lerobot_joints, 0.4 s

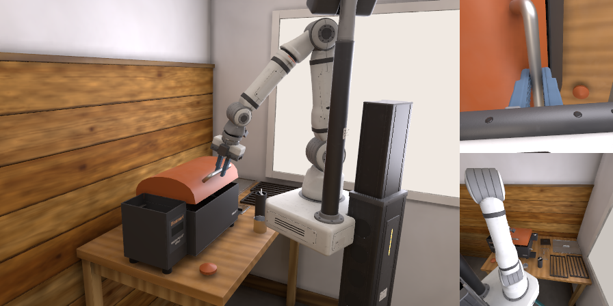R joints -57 2 139 -23 26 142, 293 292 279, 29 13 -95, -86 -40 -31, 14. Torso joints 503. Base. Camera -636 1012 631, 75 -62 -23, -63 -77 2
{"j1.pos": -57.4, "j2.pos": 1.5, "j3.pos": 138.8, "j4.pos": -23.2, "j5.pos": 26.2, "j6.pos": 142.1, "grip.pos": 13, "t1.pos": 502.5, "forward.pos": 0.0, "left.pos": 0.0, "turn_left.pos": 0.0}

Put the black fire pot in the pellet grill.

{"j1.pos": -58.0, "j2.pos": 3.7, "j3.pos": 140.7, "j4.pos": -26.9, "j5.pos": 22.4, "j6.pos": 147.3, "grip.pos": 8, "t1.pos": 502.7, "forward.pos": -0.1, "left.pos": 0.0, "turn_left.pos": 0.0}
